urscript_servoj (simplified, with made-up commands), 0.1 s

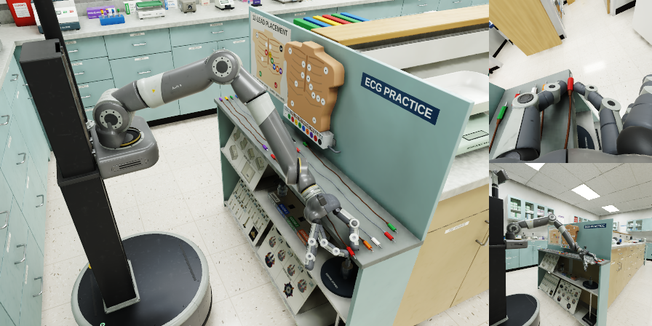R joints 20 65 -24 87 84 -35 103, 569 -610 780, 11 -88 -45, -90 10 -42, 11, tips 0 -19 176, 30 125 157, 0 16 178, -30 124 158. Torso joints 681. Base. Camera 4 -1159 1580, 33 76 -56, 91 -42 -2
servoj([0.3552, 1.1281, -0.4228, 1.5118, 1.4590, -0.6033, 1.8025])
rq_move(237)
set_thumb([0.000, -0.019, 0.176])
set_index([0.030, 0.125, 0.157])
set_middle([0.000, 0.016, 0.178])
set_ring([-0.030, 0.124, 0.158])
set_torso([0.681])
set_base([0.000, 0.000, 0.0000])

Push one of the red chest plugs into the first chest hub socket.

servoj([0.3533, 1.1337, -0.4184, 1.4914, 1.5372, -0.6089, 1.7368])
rq_move(255)
set_thumb([0.000, -0.014, 0.176])
set_middle([0.000, 0.015, 0.178])
set_ring([-0.030, 0.125, 0.157])
set_base([0.000, 0.000, -0.0001])
